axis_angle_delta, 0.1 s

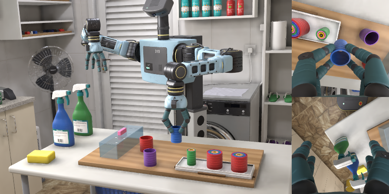R 373 -170 1168, 0 0 -100, 0 100 0, 112, tips 19 -66 131, 19 66 131, -19 66 131, -19 -66 131. L 424 497 995, 0 -1 -100, 67 -75 1, 18, tips 19 17 130, 19 -18 130, -19 -19 131, -19 19 131. Base. Camera 1339 1514 1414, -59 -78 -21, -79 61 -4

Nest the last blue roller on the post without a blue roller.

right position: 0.0 0.0 0.0
left position: -1.8 5.2 -0.7; rotation: 0.53 -0.08 -0.84 1.2; gripper: 0.4; thumb: 0.0 -0.9 -0.3; index: 0.0 1.5 -0.6; middle: 0.0 1.8 -0.7; ring: 0.0 -1.8 -0.7
base: 0.0 0.0 0.0
